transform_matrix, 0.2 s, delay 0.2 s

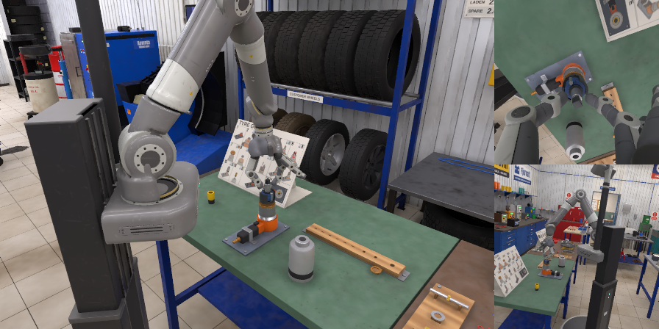R 388 313 196, 6 1 -100, 98 20 7, 30, tips 0 -28 176, 30 123 158, 0 25 178, -30 122 160. Base. Camera 229 -784 752, 8 91 -40, 100 -9 -2
matrix: -0.196 0.978 0.065 0.388 0.981 0.196 0.009 0.313 -0.004 0.065 -0.998 0.196; gripper: 0.030; thumb: 0.000 -0.028 0.176; index: 0.030 0.123 0.158; middle: 0.000 0.025 0.178; ring: -0.030 0.122 0.160
base: 0.000 0.000 0.000

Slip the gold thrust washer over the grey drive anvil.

matrix: -0.195 0.979 0.063 0.387 0.981 0.195 0.009 0.313 -0.004 0.064 -0.998 0.233; index: 0.030 0.124 0.158; middle: 0.000 0.026 0.178; ring: -0.030 0.125 0.157
